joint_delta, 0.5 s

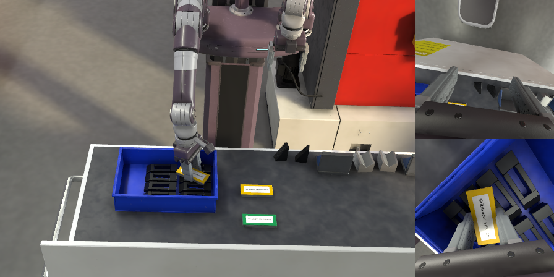R joints 2 70 2 60 12 44 109, 617 -171 969, 8 15 -99, 87 -49 0, 39. L joints -13 3 6 130 0 42 13, 327 125 1182, 0 0 -100, 0 100 0, 94. Torso joints 852. Camera 1826 -180 2198, -74 3 -67, 1 100 4

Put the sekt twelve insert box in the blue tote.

R500501500499500501500513
